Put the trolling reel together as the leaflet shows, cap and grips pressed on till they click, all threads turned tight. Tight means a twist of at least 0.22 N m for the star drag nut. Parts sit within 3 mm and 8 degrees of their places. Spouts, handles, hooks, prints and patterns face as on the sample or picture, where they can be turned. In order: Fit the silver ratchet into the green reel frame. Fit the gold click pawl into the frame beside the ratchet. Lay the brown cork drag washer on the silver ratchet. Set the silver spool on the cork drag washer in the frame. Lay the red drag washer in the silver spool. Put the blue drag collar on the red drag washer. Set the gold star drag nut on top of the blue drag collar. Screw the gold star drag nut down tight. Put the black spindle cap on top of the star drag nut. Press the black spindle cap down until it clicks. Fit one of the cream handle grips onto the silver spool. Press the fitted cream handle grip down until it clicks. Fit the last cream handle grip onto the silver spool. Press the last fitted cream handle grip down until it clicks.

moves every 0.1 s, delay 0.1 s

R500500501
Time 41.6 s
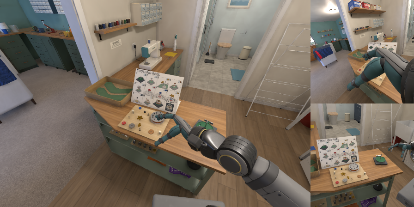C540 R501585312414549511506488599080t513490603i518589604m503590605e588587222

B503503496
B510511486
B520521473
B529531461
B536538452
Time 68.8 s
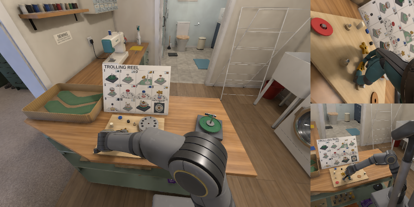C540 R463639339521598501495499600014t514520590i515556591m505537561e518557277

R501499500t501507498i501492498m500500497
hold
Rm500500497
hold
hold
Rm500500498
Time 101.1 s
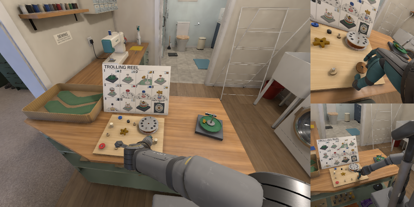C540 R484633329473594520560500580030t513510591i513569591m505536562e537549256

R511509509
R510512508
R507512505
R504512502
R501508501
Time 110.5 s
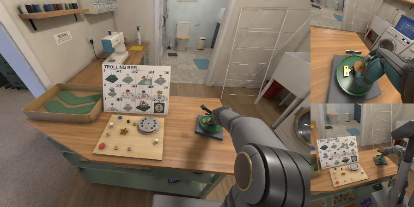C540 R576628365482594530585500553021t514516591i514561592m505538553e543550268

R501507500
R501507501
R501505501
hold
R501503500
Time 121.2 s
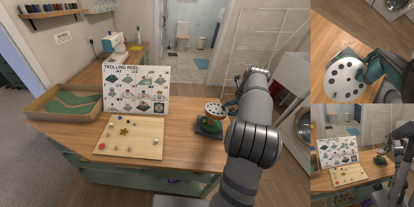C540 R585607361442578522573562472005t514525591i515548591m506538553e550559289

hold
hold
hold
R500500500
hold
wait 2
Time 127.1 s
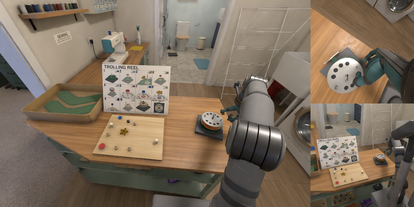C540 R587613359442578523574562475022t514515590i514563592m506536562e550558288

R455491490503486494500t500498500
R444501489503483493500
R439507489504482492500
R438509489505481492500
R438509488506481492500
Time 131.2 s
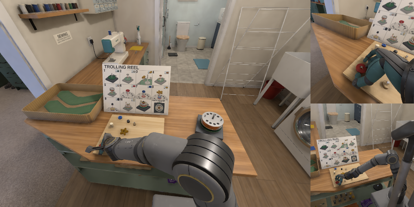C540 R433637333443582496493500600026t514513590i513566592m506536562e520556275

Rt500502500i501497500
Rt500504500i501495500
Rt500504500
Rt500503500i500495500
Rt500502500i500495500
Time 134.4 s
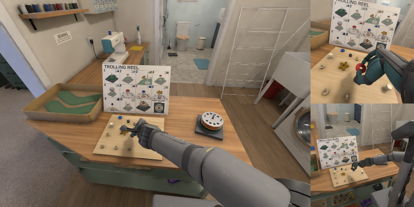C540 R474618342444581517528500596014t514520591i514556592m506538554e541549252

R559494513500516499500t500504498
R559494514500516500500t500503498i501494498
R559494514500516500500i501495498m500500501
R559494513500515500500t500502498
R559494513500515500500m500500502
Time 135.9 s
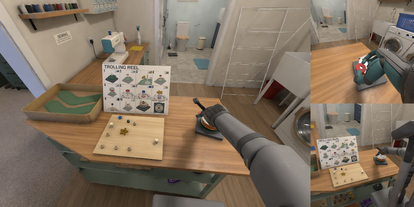C540 R559610362471582550587501550014t514520591i515556592m506537554e544550249

R537506509500510500500t499502499
R528506507500507499500t499501499i500495498m500500501
R516504504500504499500
R508502502501502500500m500500502
hold
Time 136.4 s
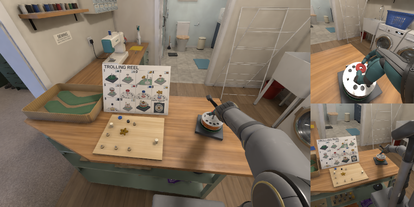C540 R575612366479582553593501537014t514520591i514556592m506537555e544549257

hold
hold
hold
R500502500
R500504500
R500505500
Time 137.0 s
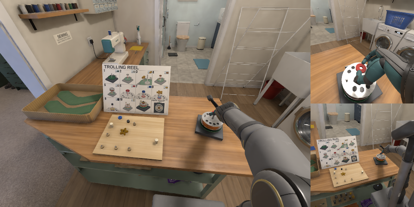C540 R576612366479582554593500536014t514520591i514556592m506537556e544549258

R500504500
R500504500
R500504500
R500504500
R500505501
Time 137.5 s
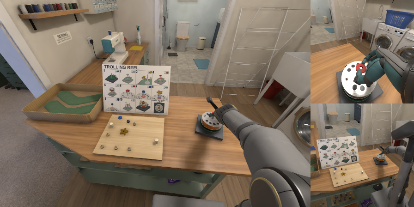C540 R576614366479582554593500536014t513520591i514556592m506537556e543549258

R500505501
R500506501
R500506500
R501507500
R501506501
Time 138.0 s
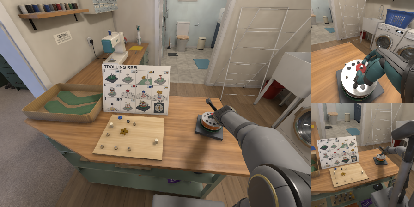C540 R576617366479582554593500536014t513520591i514556592m506537556e543549259

R501506501
R500506500
R500506500
R500506500
R500506501
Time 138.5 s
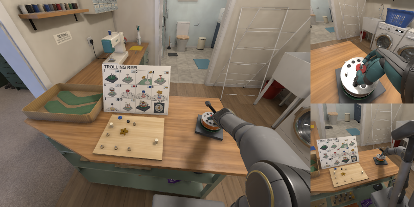C540 R576620366479582554593500536014t513520591i514556592m506537556e543549261

R500506501
R500506501
hold
hold
R500500500t501502499
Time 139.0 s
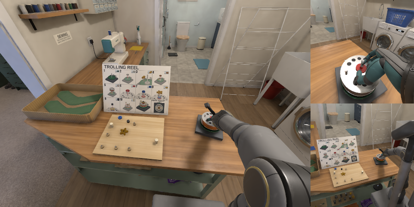C540 R576622366479581554593500536014t513520591i514556592m506537556e543550262

Rt501503498i501495498
Rm500500499
hold
R501500501
hold
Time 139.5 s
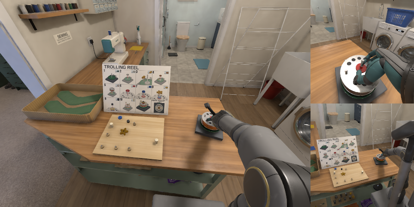C540 R576622366479582554593500536014t514520591i514557592m506537555e543549262

Rt500502499i501495498
Rt500501500i500498500
R500499501t500499500i500501500
hold
Rt500498500i500503500
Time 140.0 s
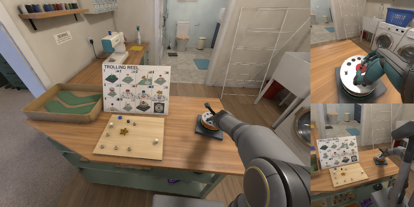C540 R576622366479582554593500536015t514520591i514557592m506537555e543550262

Rt499495500i499506500m500500502
R501500500t499497500m500499504
Ri499503499m500500505
Rm500500505
hold
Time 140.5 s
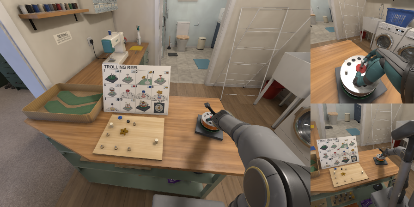C540 R576622366479582554593500536021t513516591i514562592m506537559e543549262

hold
Rm500500501
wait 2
R501491500m499500501
R501480500
R499469501
R494466501500499500500
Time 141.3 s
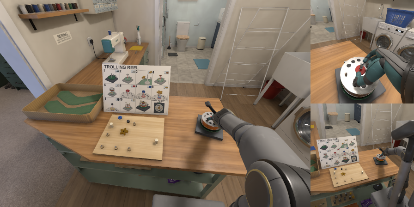C540 R576619366479582554593500536021t513516591i514563591m505537563e543549260

R479475502499495500500m501500500
R462488504499492500500
R449501506500489500500
R443508506500488500500
R441511506500487500500
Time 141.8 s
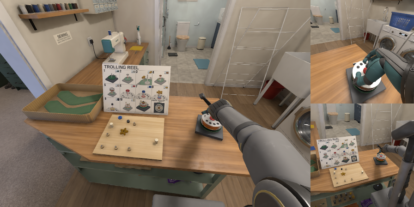C540 R564610367475582551590500544021t513516591i514563591m506537563e543549255

R441512506500487500500
R440513506500487500500
R440513505500487500500
R440512505500486501500
R441512506500486501500
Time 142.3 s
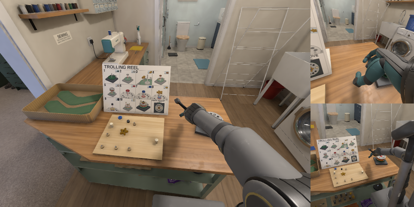C540 R538615369466582546580500560021t513516591i514563591m506537563e541549258

R441511506500487500500
R440511506500487500500
R440511506500487500500
R441512506500487501500
R441512506500487501500
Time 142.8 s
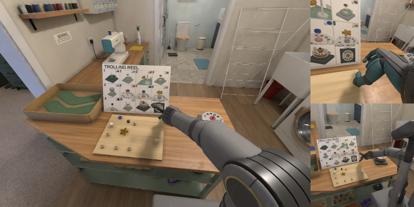C540 R510620371457582537566500575021t513516591i514563591m506537563e537550267

R440511506500487501500
R440511506500487500500
R441511506500487500500
R441511506501487500500
R441511506501487501500
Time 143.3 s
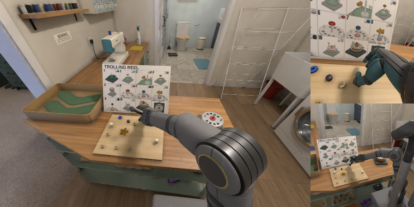C540 R481626374450582527549500587021t513516591i514563591m506537563e530554279

R441511506500487501500
R443510506500488501500
R450509506500489500500
R459507505501491500500
R476504503
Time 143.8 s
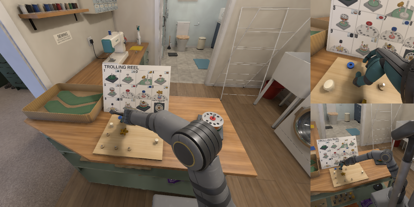C540 R451632376446582516528500596021t513516591i514563591m506537563e521563291

R490501501
R499499500500499501500
R501499500
hold
R502500501
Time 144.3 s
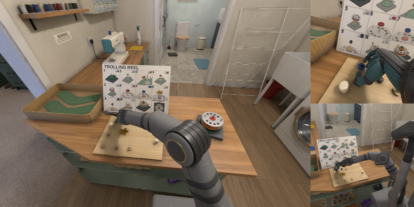C540 R444633377444582513523500597021t513516591i514563591m506537563e518566294

R502502506
R502505511
R502509513
R502511512
R502512508
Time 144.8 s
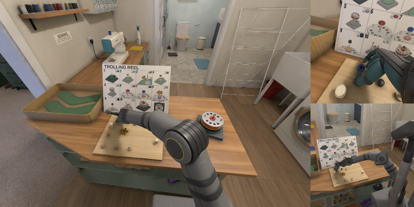C540 R445634379444582513523500597021t513516591i514563591m506537563e518568296

R501511504
hold
hold
R501502500
Rt500503500i500497500
Rt500505500i500495500
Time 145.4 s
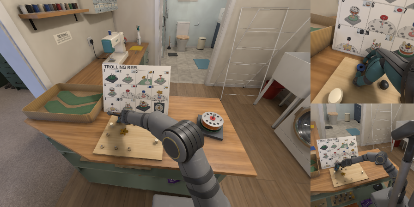C540 R445639382444582513523500597021t514516591i514562591m506537563e516570298

hold
Ri501495500
Ri501496500
Rt500502500i501496500
Rt499503500i500496500
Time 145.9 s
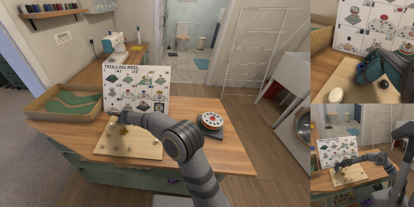C540 R445639382444582513523500597013t515520590i515556591m506537563e516570298

Rt499499500i499500500
Rt499502499i500498499m500500499
Rt500504498i501496498m500500497
Rt500506498i501495498
Rm500500497
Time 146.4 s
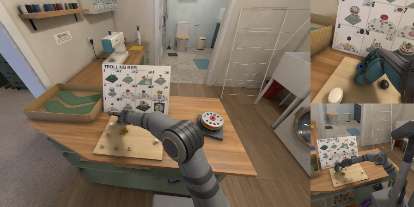C540 R445639382444582513523500597011t515522590i515554591m506537561e516570298

Ri501494498m500500497
Rt499505498
Rm500500497
hold
R501500500
R501494500m500500498
R501487500
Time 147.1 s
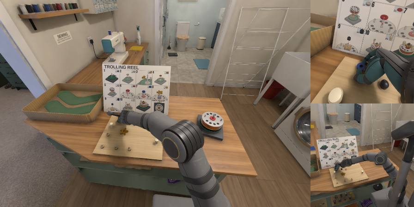C540 R445639382444582513523500597010t515523590i515555591m506537556e516570298

R501475500t499503499m500500498
R504468500500501500500t499501499i500496499m500501498
R517466498500503500500m500501500
R532469496500507500500m500500501
R547477494500510500500m500499502
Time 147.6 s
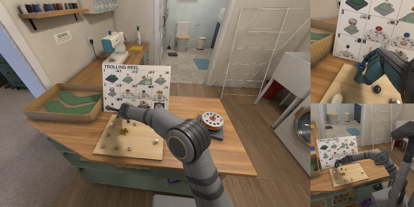C540 R446630382445582514524500597011t514522591i515555592m506538553e520566295

R555485492500511500500t500501499
R559490492500512500500t500502499
R559492492500512500500t500503499i501495498
R559493492499513500500i501494498m500501499
R559493492499513500500t500504498i501494497m500501498
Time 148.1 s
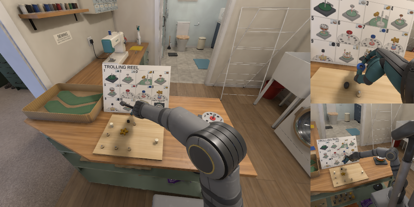C540 R468621379447582523539499592010t514522590i514555592m506537555e529556283

R560493493500513500500t500505498i501493497
R559493492500512499500
R559493492500513499500m500500499
R559493492499513500500
R559493493499513500500
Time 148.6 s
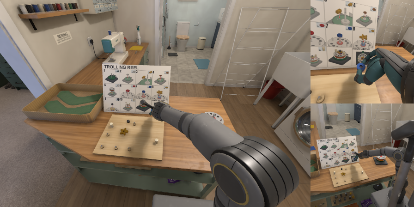C540 R499618375454582534559499581011t514522591i515554592m506538553e536551270

R560493493499513500500t500503498i501495498
R559492493500513499500t500501499i500497499m500500501
R559492493500512500500m500500502
R559493493500512500500
R559493492500513500500m500499502
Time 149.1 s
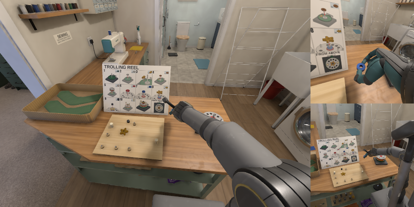C540 R523615372461582542573500568011t514522591i514555592m506538553e540549261

R559493492500513499500
R558493493500513499500
R558493493499512500500
R557494493499512500500
R553499494500511500500
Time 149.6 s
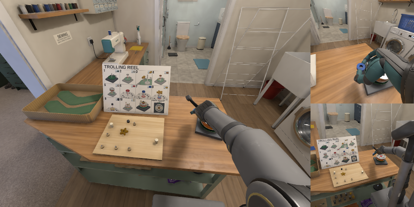C540 R554611368471582550586500551010t514522591i514554592m506537555e542549256

R547504495500510500500
R538506496500509500500
R528506497500507500500
R516504498
hold
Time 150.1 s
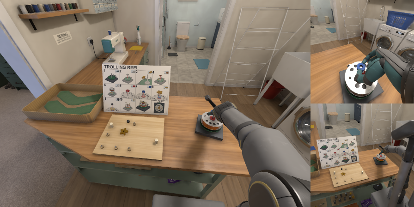C540 R574612366478582553593500537010t514522591i514554592m506537555e542549257

R502500500
hold
hold
R501501500
R501503500
R501504500
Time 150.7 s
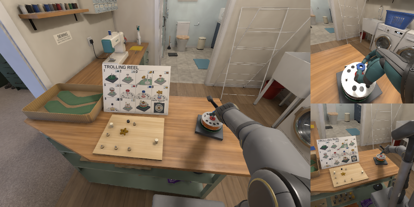C540 R576613366479582554593500536010t514522591i514554592m506537555e543549258

R500504500
R500504500
R500504500
R500504501
R500505501
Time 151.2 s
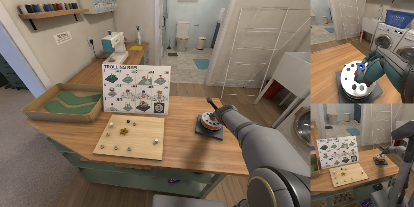C540 R576615365479582554593500536010t514522591i514554592m506537555e543549258

R500505501
R501506500
R501506500
R501506500
R500506501
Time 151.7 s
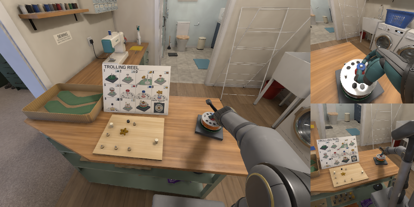C540 R576617365479582554593500536011t514522591i514554592m506537555e543549260

R500506501
R500506500
R501506500
R501506500
R501505501
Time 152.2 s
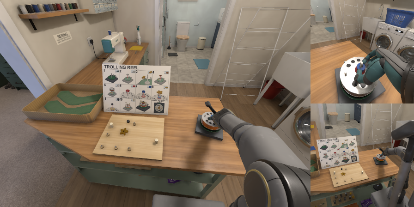C540 R576620365479582554593500536011t514522591i514554592m506537555e543549261

R500504501
hold
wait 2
Ri500498499
R501500500t499500500i500499500
Rt500499500i500501500
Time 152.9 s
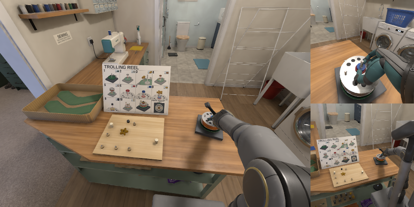C540 R576622366479582554593500536011t514522591i515555592m506537555e543549262

Rt500498500i500502500
Rt500497500i500503500
Rt500497500i500503500
Rt499496500
R500498501
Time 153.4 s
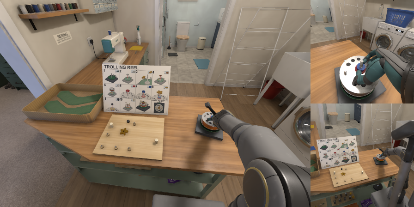C540 R576622365479582554593500536015t514519591i514558592m506537555e543549262

R500490501t499499500i499502500m500500501
R500480501t500501500m500500504
R498471500500499499500m500500505
R494467499499497499500t500498500i500503500m500500505
R479476498497490499500i500504500
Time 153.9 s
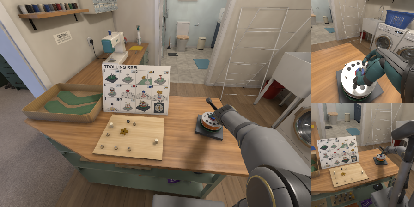C540 R576614365479582553593500537018t514518591i514560592m506536560e542549259

R462490497495482498500
R450502495493476496500
R444509494493473495500
R442512494493472494500
R441512495493472494500
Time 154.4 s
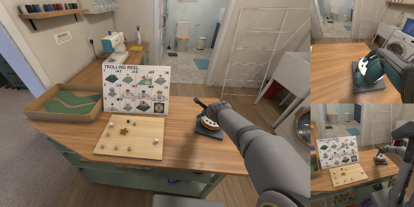C540 R558611363470587540580499561022t513515591i514564592m506537562e543549252

R441512495494473494500
R441513494495473493500
R441513494495472493500
R440512494496472492500
R440512494497472492500
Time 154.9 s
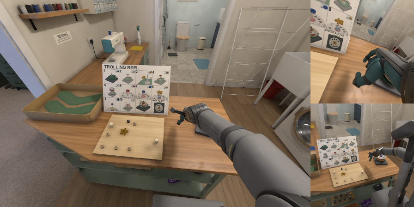C540 R528618359469594515541499591022t513515591i514564592m506537562e543549253

R440512493498472492500
R440512493498473492500
R440512493499473492500
R440513493500473492500
R440513493501472492500
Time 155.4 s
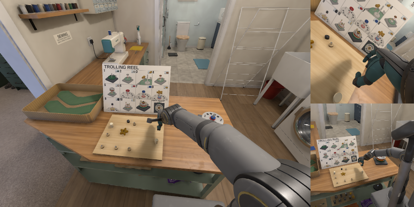C540 R499624356479598500498499600022t513515591i514564592m506537562e540549261

R440512493502472492500
R440512493502473492500
R441512492503473492500
R442512492504474493500
R450510493504476495500
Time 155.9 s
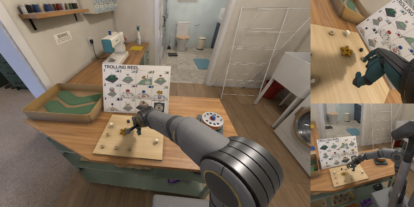C540 R474629352493600497459500591022t513515591i514564592m506537562e531552271

R459508494503481496500
R476505497502489498500
R490502498501495499500
hold
hold
